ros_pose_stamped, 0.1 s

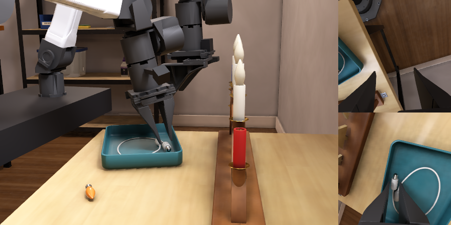R 432 94 33, 22 7 -97, -84 -50 -22, 19. L 392 299 87, 6 2 -100, 5 100 2, 75. Camera 675 -632 257, -30 93 -23, 95 30 -1
right_pose: {position: {x: 0.4318, y: 0.0937, z: 0.0331}, orientation: {x: -0.863, y: 0.491, z: -0.078, w: 0.085}}
right_gripper: {position: 0.0190}
left_pose: {position: {x: 0.3925, y: 0.2987, z: 0.0868}, orientation: {x: 0.027, y: 0.999, z: 0.011, w: 0.028}}
left_gripper: {position: 0.0750}

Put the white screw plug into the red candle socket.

right_pose: {position: {x: 0.4344, y: 0.0937, z: 0.0304}, orientation: {x: -0.862, y: 0.493, z: -0.084, w: 0.086}}
